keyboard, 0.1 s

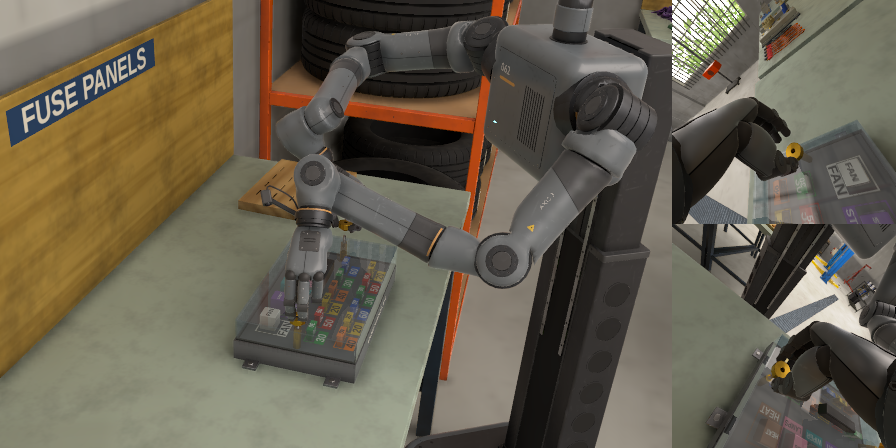R 59 744 1435, 0 100 0, 97 0 -25, 22, tips 16 27 124, 25 67 125, 6 64 124, -14 43 56. L -25 744 1119, 1 100 -1, 7 1 100, 34, tips 17 -22 124, 26 -72 125, 6 -72 124, -13 -40 67. Base. Camera 872, 2 46 89, 100 -5 0

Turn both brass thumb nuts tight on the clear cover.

R> f4 x15 L> a1 f3 w1 x1
